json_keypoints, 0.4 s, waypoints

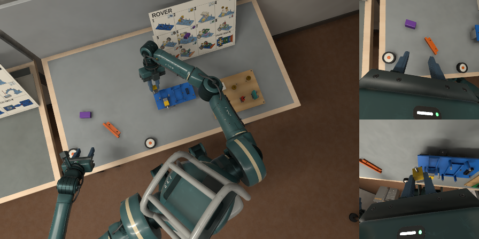R 529 -73 919, -45 23 -86, -3 -97 -24, 23. L 402 332 973, 56 -25 -79, -41 -91 0, 50. Base. Camera 167 -7 2008, 15 -9 -99, -49 -87 0
{"right": {"points": [582.8, -100.4, 1022.8, 529.7, -51.8, 924.4, 528.3, -93.9, 913.9]}, "left": {"points": [334.2, 362.0, 1067.7, 387.4, 299.7, 973.3, 416.4, 363.7, 973.5]}, "base": [0.0, 0.0, 0.000]}

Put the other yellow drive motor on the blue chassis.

{"right": {"points": [568.7, -115.0, 1006.8, 507.7, -92.8, 905.4, 503.9, -112.5, 905.3]}, "left": {"points": [334.1, 362.0, 1067.8, 387.4, 299.7, 973.4, 416.3, 363.8, 973.6]}, "base": [-0.3, -0.1, 0.000]}
